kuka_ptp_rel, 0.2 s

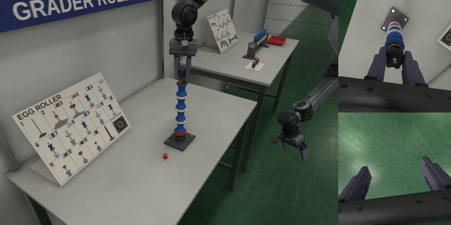R joints -15 -6 -51 76 14 -89 171, 84 63 640, -40 -8 -91, 69 -69 -24, 94. L joints 115 29 -129 70 -72 29 49, 606 300 1080, 0 0 -100, 98 18 0, 31. Torso joints 464. Base. Camera 337 1112 1450, 31 -78 -55, -93 -37 0

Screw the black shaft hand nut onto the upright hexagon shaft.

R: PTP_REL {A1 -0.05, A2 0.05, A3 -0.01, A4 0.05, A5 0.01, A6 0.00, A7 0.00}
L: PTP_REL {A1 -0.71, A2 0.20, A3 0.13, A4 0.20, A5 0.53, A6 -0.60, A7 0.29}
L: GRIP(21.3)
